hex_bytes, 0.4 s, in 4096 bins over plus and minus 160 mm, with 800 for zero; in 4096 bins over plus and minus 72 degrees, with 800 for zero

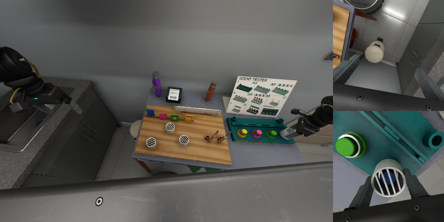R 756 634 281, 0 100 0, 65 0 76, 57. L -421 374 261, 0 100 0, -100 0 -3, 110. Base. Camera 712, 0 82 57, 100 0 0

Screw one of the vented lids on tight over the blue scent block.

80280383E80080080091A800800800800800800000800800800
